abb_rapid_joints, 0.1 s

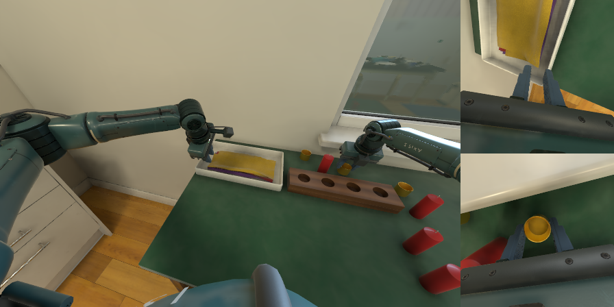R joints 85 35 -98 48 -91 62 -160, 669 -344 36, 30 -2 -95, -9 -100 -1, 40. L joints 89 43 -91 101 70 -75 -34, 546 174 108, 38 -4 -93, -92 7 -38, 21. Torso joints 312. Base. Camera 114 16 482, 77 15 -62, 19 -98 0
T_ROB_R: MoveAbsJ [84.9,34.7,-98.3,48.1,-91.2,62.1,-159.5], vmax, fine, tool0;
T_ROB_R: g_MoveTo 40.3;
T_ROB_L: MoveAbsJ [88.5,42.8,-91.0,100.7,70.5,-74.9,-34.1], vmax, fine, tool0;
T_ROB_L: g_MoveTo 21.3;
Set_torso [312.4];
Set_base [0.0,0.0,0.0];

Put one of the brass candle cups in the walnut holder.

T_ROB_R: MoveAbsJ [86.7,36.0,-98.2,50.5,-91.4,63.7,-158.5], vmax, fine, tool0;
T_ROB_R: g_MoveTo 32.6;
Set_base [-0.1,-0.2,0.0];
